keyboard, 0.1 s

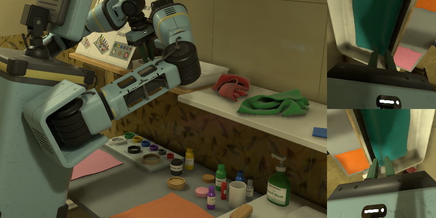R 52 365 1584, 25 95 20, 73 -32 60, 19. L -56 366 1719, 24 95 19, -74 31 -60, 19. Base. Camera 832, 0 31 95, 100 0 0

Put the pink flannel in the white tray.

R> a3 r7 s2 i1 l1 z3 L> a2 r7 s2 i1 l1
